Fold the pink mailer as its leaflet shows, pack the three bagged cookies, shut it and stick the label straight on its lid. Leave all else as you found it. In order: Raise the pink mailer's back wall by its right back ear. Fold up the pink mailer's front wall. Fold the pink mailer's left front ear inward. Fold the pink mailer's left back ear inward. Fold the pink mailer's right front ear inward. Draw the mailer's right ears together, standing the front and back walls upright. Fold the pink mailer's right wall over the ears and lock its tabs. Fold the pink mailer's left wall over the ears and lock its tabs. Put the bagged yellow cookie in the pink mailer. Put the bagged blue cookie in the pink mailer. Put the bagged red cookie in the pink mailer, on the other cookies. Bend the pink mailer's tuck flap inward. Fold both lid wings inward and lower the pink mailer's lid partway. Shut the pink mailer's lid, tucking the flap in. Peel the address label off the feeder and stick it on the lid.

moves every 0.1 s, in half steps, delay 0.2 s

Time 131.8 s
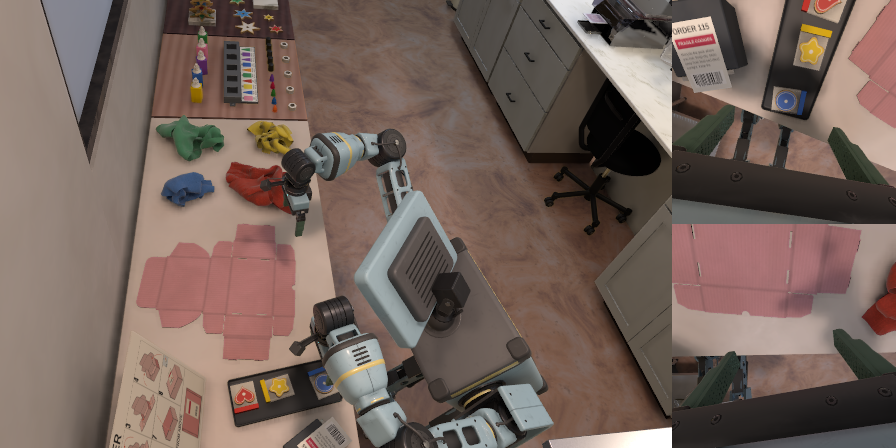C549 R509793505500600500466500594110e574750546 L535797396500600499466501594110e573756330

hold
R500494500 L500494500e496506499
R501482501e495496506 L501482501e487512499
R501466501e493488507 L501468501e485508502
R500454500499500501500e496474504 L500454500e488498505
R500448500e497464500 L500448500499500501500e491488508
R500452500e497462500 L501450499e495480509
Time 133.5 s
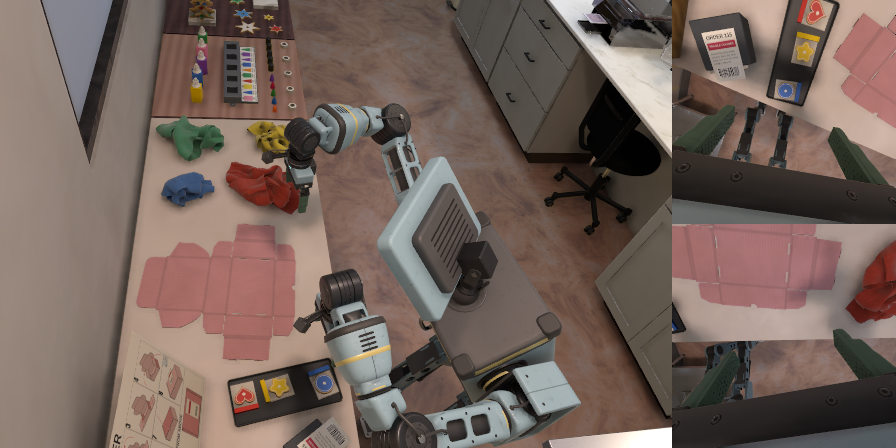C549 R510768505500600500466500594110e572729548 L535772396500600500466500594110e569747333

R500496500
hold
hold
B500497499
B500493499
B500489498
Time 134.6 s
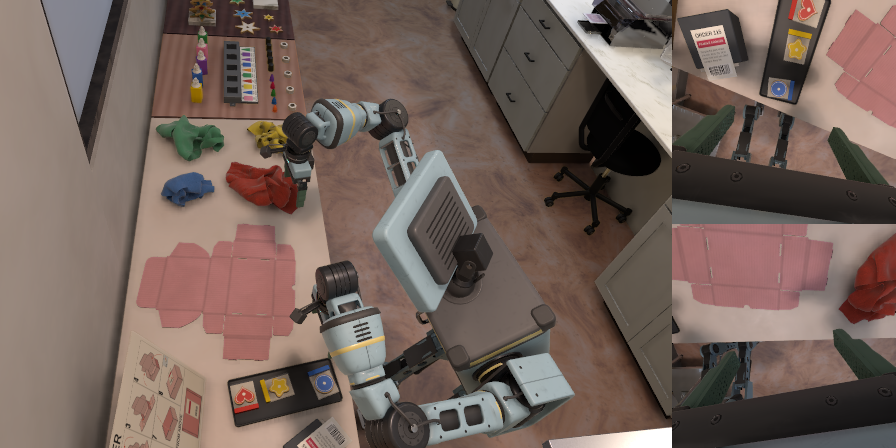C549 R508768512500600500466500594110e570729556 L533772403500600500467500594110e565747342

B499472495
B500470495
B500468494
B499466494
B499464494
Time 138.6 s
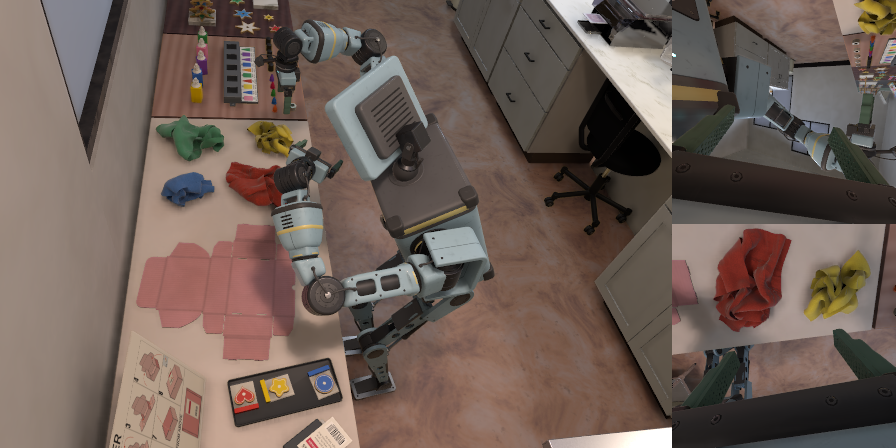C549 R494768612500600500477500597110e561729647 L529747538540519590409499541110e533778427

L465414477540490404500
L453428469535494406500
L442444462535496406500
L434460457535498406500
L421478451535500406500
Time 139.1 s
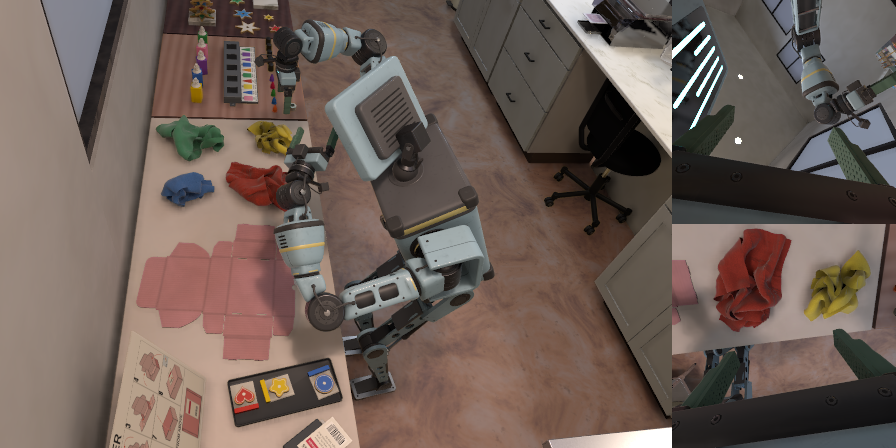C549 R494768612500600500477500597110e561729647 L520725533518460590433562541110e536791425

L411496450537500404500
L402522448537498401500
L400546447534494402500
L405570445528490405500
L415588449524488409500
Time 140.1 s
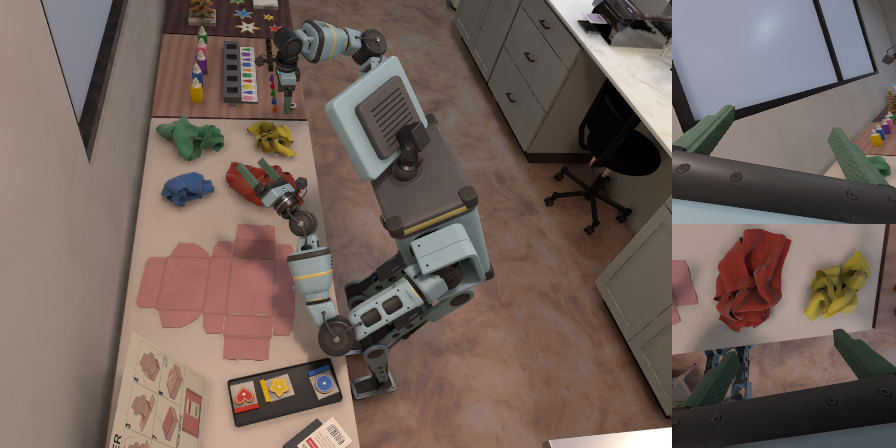C549 R494768612500600500477500597110e561729647 L476751508423475558545543578110e547809418

L500630457500480433500e516508482
L516630458498480436500e516504482
L530628457495482437500
L545624455492484437500
L557620454489484437500
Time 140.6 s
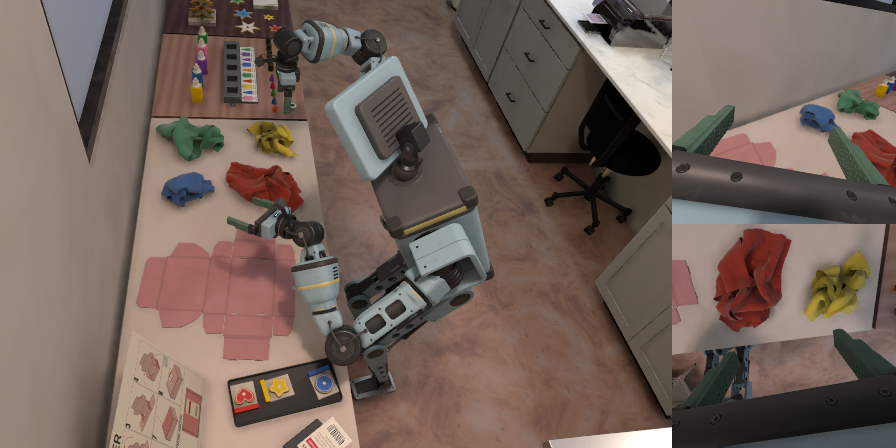C549 R494768612500600500477500597110e561729647 L476789495416534542548510587110e552812414

L567612455486484440500
L570602458485486447500
L545596473489492467500
L516594491e533530489
L500594497e538534491
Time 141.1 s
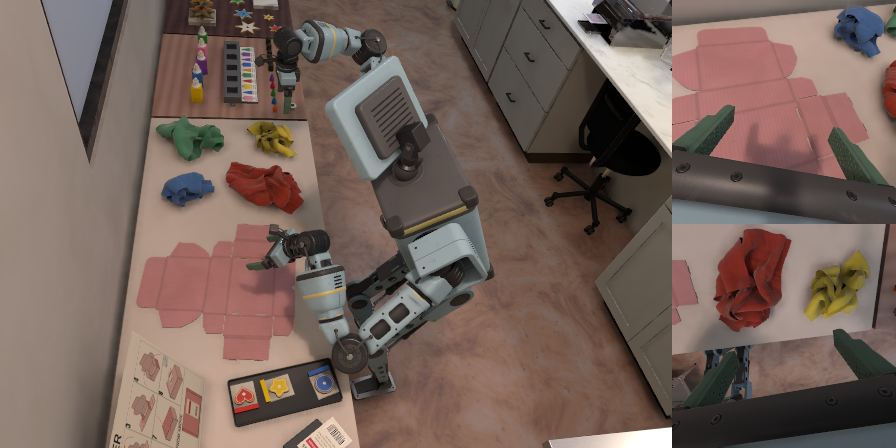C549 R494768612500600500477500597110e561729647 L491819484438574526539500592110e557815410

L499586499500500500500
L500552500
L500518500
hold
L500500500
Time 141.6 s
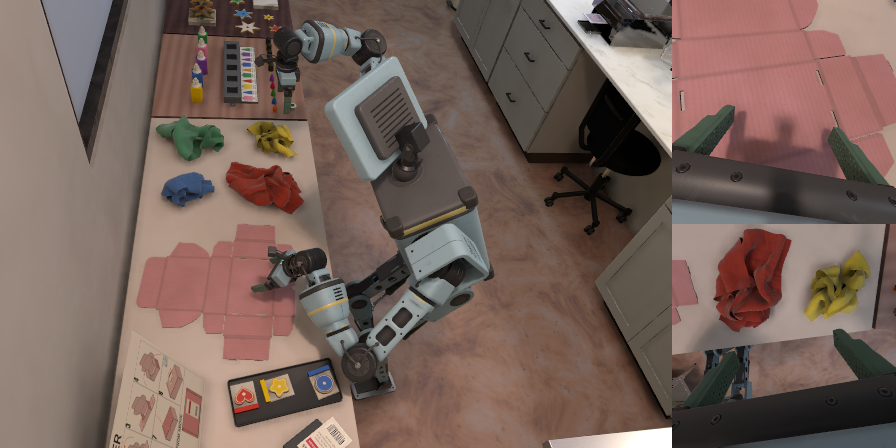C549 R494768612500600500477500597110e561729647 L492836484438574526539500592110e564822409

hold
R500502500
R499504501497502500500
R497508503494506500500
R497514503489508501500
R497518503486510501500
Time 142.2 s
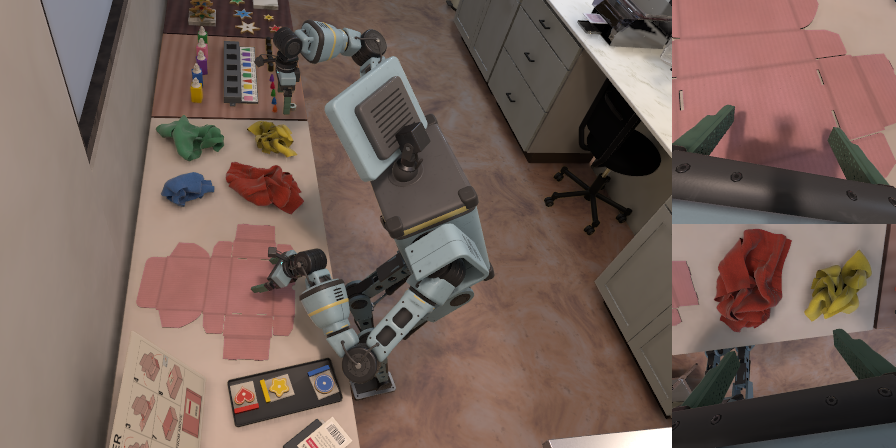C549 R494769612500600498478502598110e561730648 L492836484438574526539500592110e564822409

R495522503484512500500
R492526501482514500500
R491532498477516499500e503546521
R491536492474518499500e501550520
R488538487473518497500
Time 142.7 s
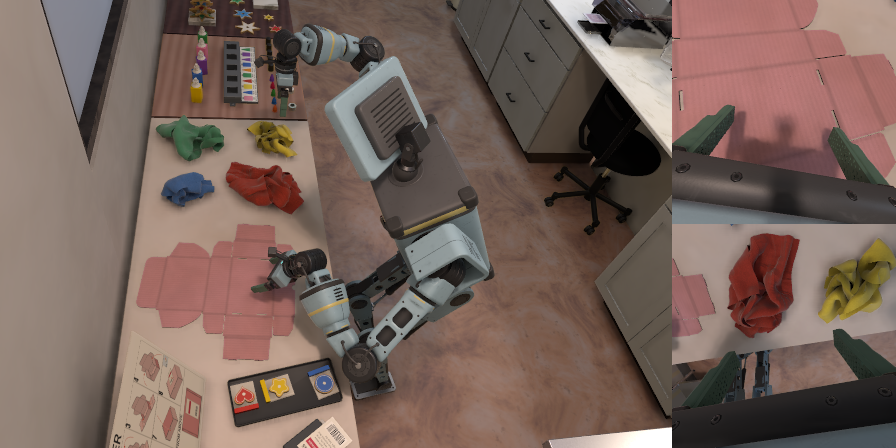C549 R492776612498598481490518598110e561741653 L491836484438574526539500592110e565822409

R485542478469518496500
R483544468467518495500
R479544457467516492500
R478542446465514491500e473576503
R478540435464514487500
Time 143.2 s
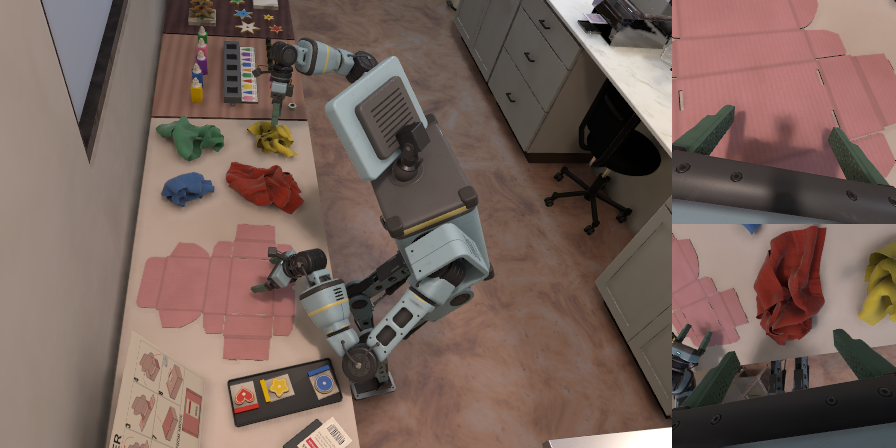C549 R487788604497587452509548587110e559759657 L492836484438574526539500592110e565822409

R475534419464512487500e459588485
R476532409465508485500e456582477
R477524397466504484500e448576468
R479518388469502481500e439570457
R480516381473498482500e434562447
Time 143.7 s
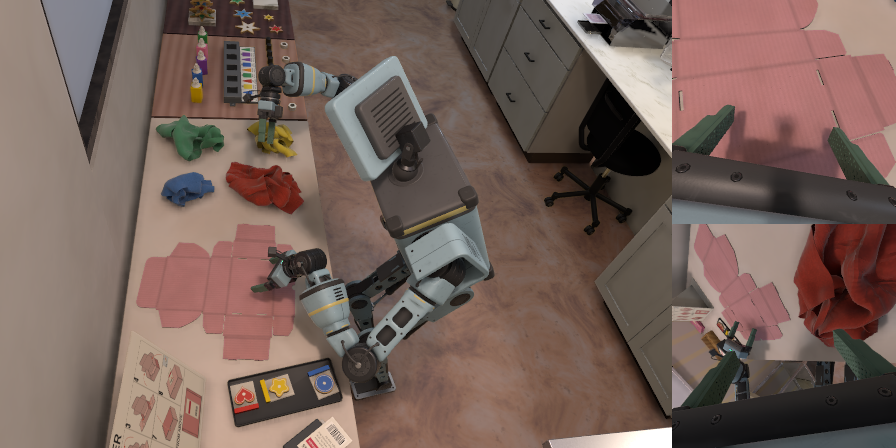C549 R480797579503567426524572566110e547782652 L492836484438574526539500592110e565822409

R483516378481492486500e428552436
R484518376488486489500e425538428
R484522382498482493500e423520424
R484526392507480498500e426502424
R486528405514480505500e433492425
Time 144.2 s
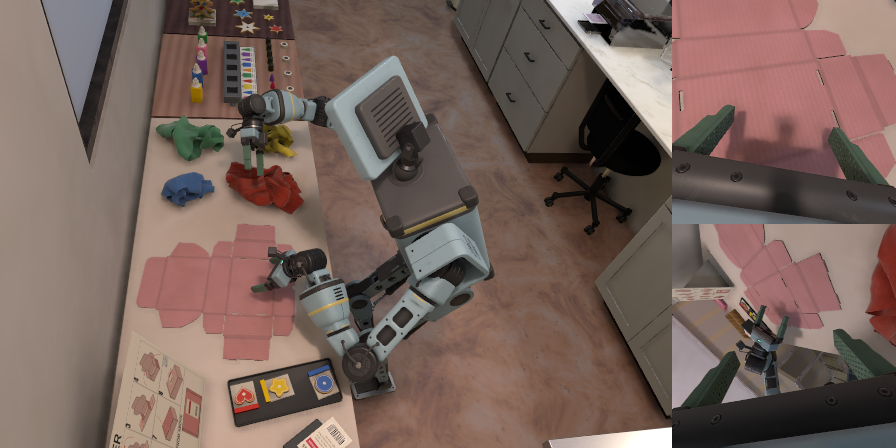C549 R475801550517557420526576559110e527794635 L491836484438574526538500592110e565822409

R489528416519480509500e439482424
R490528424522478511500e445470427
R487524433525478514500e450460429
R487522443528480517500e458454433
R484518451528482520500e464452436
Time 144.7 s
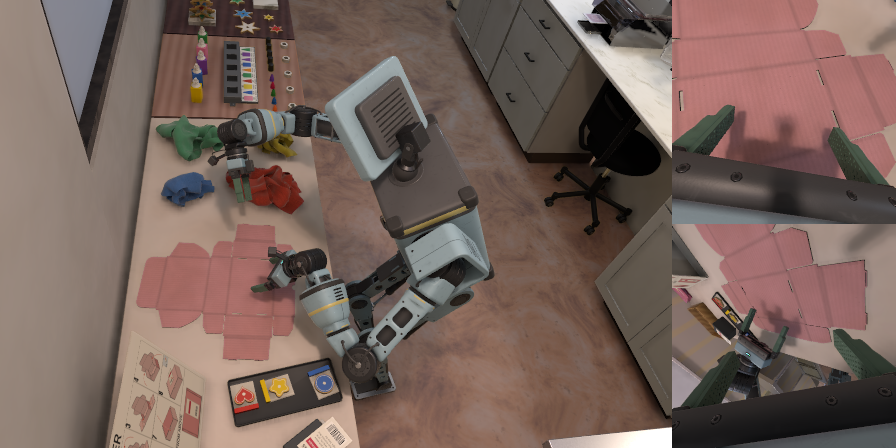C549 R472809527528572437507564576110e510788615 L491836484438574526538500592110e565822409

R483512459530484521500e471448439
R483508468528486520500e475448441
R480502474528488520500e483448447
R478500483528490520500e487452451
R477496487525492520500e490454454
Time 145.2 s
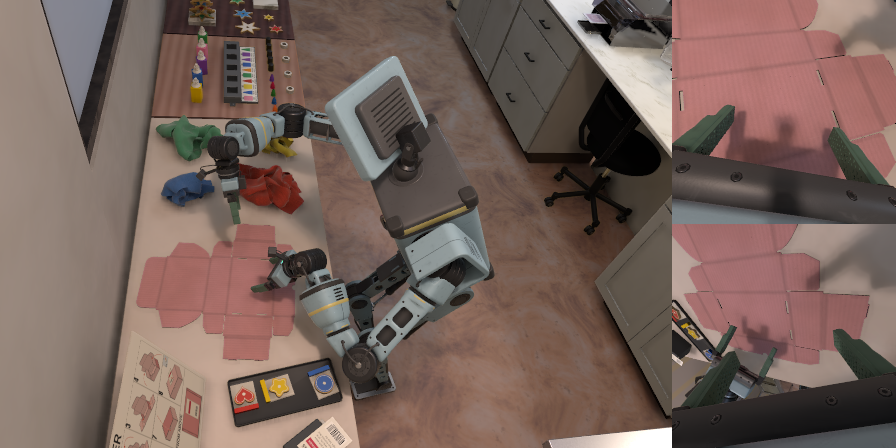C549 R466812516520592466483538591110e501774598 L492836484438574526538500592110e565822409

R478492491524492518500e495456461
R480490496521494516500e496460465
R480490498519496514500e500466470
R482488500515496513500e500472476
R487492499512498511500e500478482
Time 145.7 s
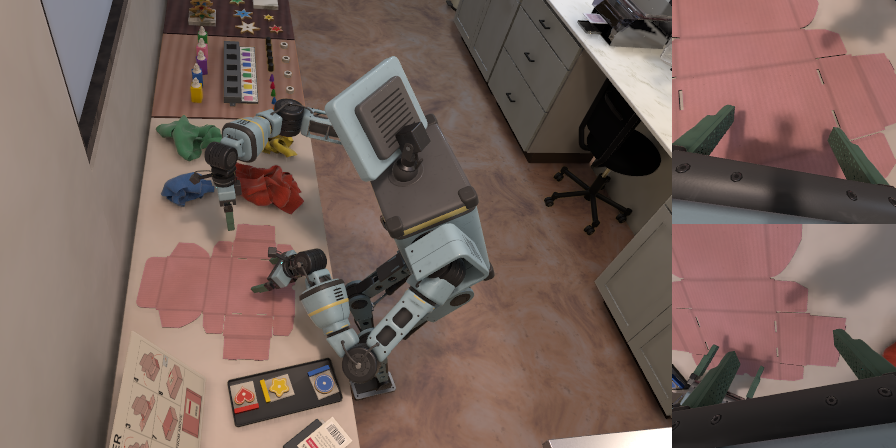C549 R461810515508599485474517595110e499763587 L491836484438574526539500592110e565822409

R492494501507498507500e501482487
R494494500504498504500
R497498500
hold
hold
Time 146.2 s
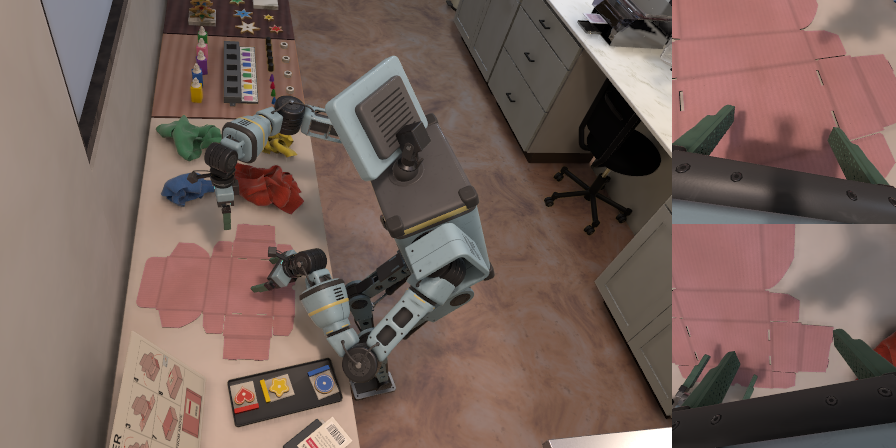C549 R458808515503600492472509595110e499759584 L492836484438574526539500592110e565822409

R499538501500502500460
R496576502500502500460
R495596503500500500460
R496592502499500501463
R499592501e499542501
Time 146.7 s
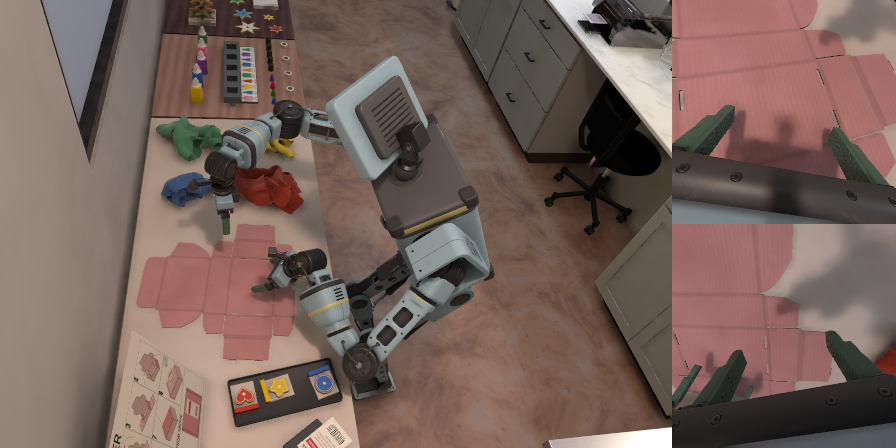C549 R457824516503600492472508596072e499766585 L491836484438574526539500592110e565822409

R500586500e500536497
R500554500
hold
hold
hold
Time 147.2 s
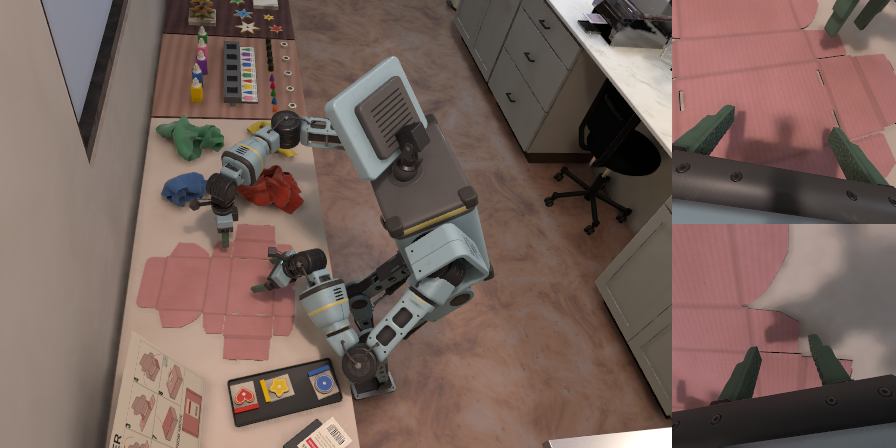C549 R457838516502600491472509596056e499774585 L491836484438574526539500592110e565822409

hold
R500522497 L499516504
R500542494 L499532507
R500542494501498499500 L499534504
R500526497 L500524500
R500516500 L501524499
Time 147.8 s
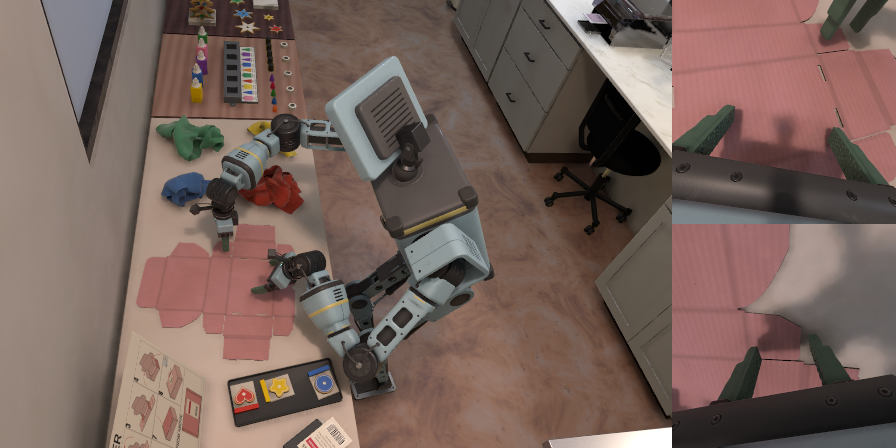C549 R457845515503600492472509596056e499778583 L491841485438574526539500592110e566824410

R500510500 L501524501
L500522500
R500510500
hold
hold
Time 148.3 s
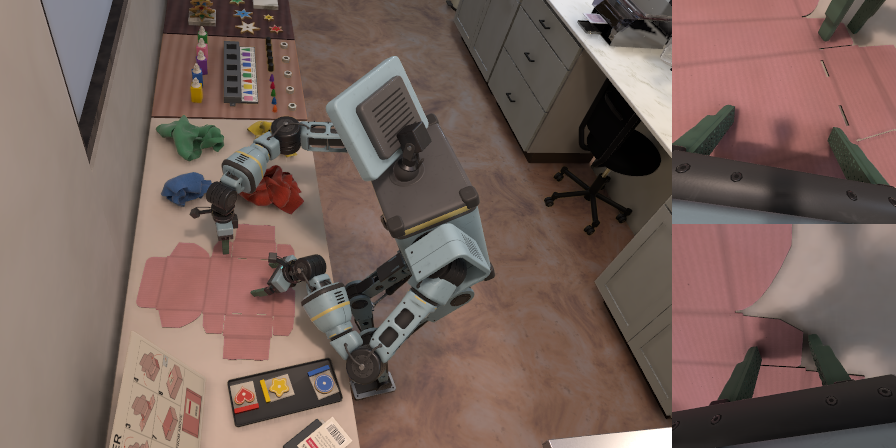C549 R458846515502600492471508596056e499778582 L491843485437573527539500592110e568825409

R501508493 L500526500
R502506486 L500530500
R502504483 L500532500
R502504486496500502500
R498502493491502519500
R497500495485504538500
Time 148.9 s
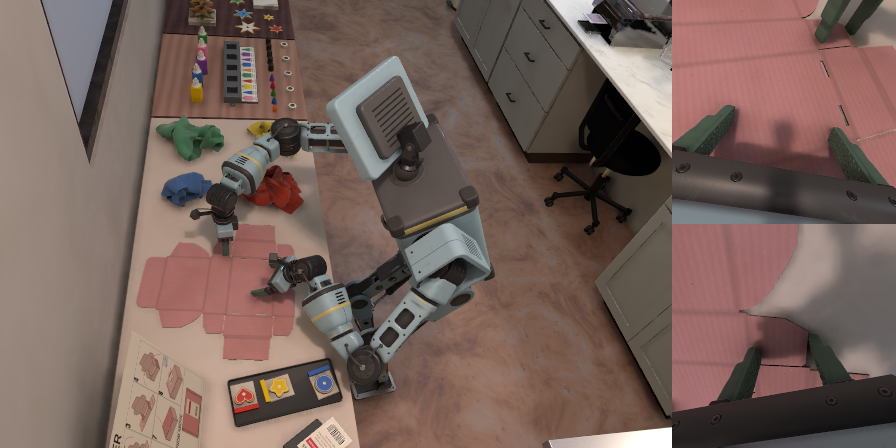C549 R458846514501600493472507596057e499779581 L491843485436572527539500592110e568825409

R495498493479506545500e506490569
R495494493472510544500e508496566
R495486490459518531500e514510571
R494478489448524513500e518520570
R492470488440528495500
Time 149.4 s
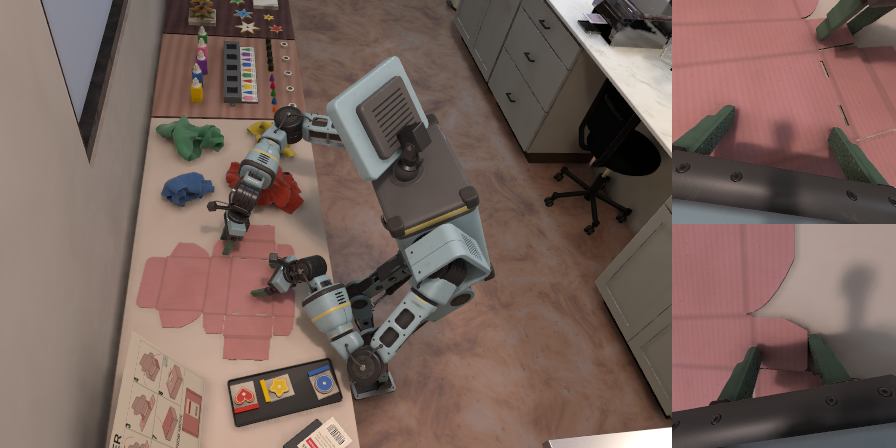C549 R457844513465590476477517596057e501778598 L491843485436572527539500592110e568825409

R492468485438524480500
R492474482447504469500e522540541
R491478484455484463500e520554520
R488486489465474464483e514558499
R491506492481472464500e501546469
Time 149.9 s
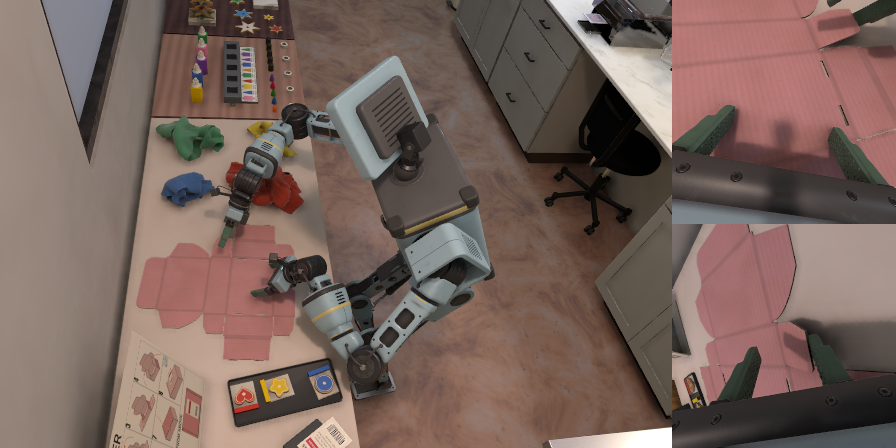C549 R456837510476576439496562579057e507788610 L491843485436572527538500592110e569825409

R497522492494470468460
R498522496498474475460
R499516501500482482500
hold
hold
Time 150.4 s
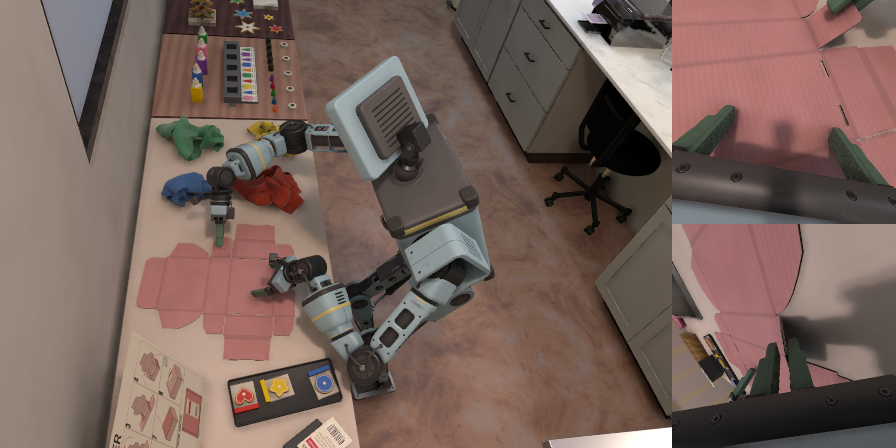C549 R455840509511572431497570572003e506795600 L491843485436572527538500592110e568825409

hold
hold
R497506500
R496508502
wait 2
R497504500499496507500
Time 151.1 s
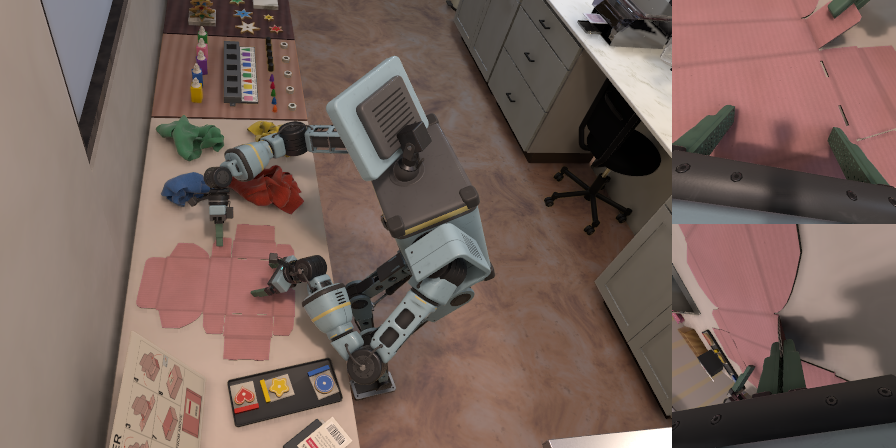C549 R455840510511571431496570571002e506795599 L491843485436572527538500592110e568825409

R501500501498492517500
R507494504493486532500
R514490505490474545500
R519488506486460552500
R522490509484450558500e519514536
